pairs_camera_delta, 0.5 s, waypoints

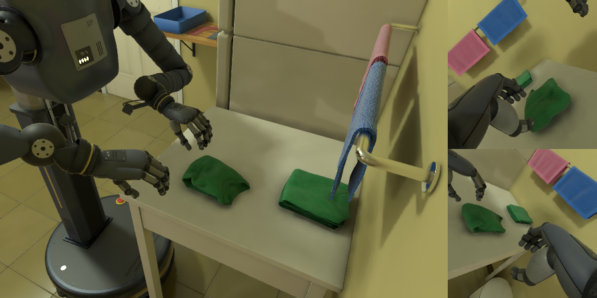R -164 83 664, 25 71 66, 92 -38 6, 43, tips 15 18 124, 21 76 125, 4 76 125, -12 77 121, -27 78 109. L -83 -11 886, 39 87 31, -73 8 68, 43, tips 14 -18 124, 21 -76 125, 4 -76 125, -13 -77 122, -28 -78 109. Base. Camera 1422, 4 -79 -61

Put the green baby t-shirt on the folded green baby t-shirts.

R: position x=+66 y=-38 z=+156 rotation rx=+1.0 ry=+13.2 rz=-0.2 grip=+3 thumb thumb_x=+0 thumb_y=-1 thumb_z=+0 index index_x=+0 index_y=+0 index_z=+0 middle middle_x=+0 middle_y=+0 middle_z=+0 ring ring_x=+0 ring_y=+0 ring_z=+0 little little_x=+0 little_y=+0 little_z=+0 | L: position x=+20 y=+10 z=+22 rotation rx=+9.5 ry=-2.8 rz=+14.0 grip=+1 thumb thumb_x=+1 thumb_y=+1 thumb_z=+0 index index_x=+0 index_y=-1 index_z=+0 middle middle_x=+0 middle_y=-1 middle_z=+0 ring ring_x=+0 ring_y=+0 ring_z=+0 little little_x=+0 little_y=-1 little_z=+0
